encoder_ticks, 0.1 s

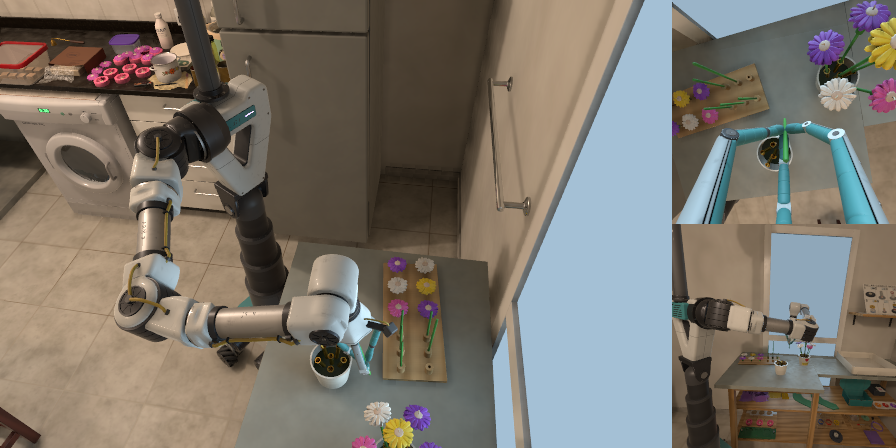R joints 75 45 -61 81 -101 96 -46, 621 -209 220, 12 13 -98, -20 -97 -15, 2, tips 0 -6 199, 8 5 200, -6 4 199. Torso joints 448. Base. Camera 907 -568 1127, -47 50 -73, 76 65 -5
2902,2556,1358,2971,894,3145,1527,2,0,-6,199,8,5,200,-6,4,199,448,0,0,2048

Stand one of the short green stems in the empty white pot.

2867,2675,1401,3088,959,3134,1528,0,0,-1,198,0,0,197,0,1,196,448,0,0,2048
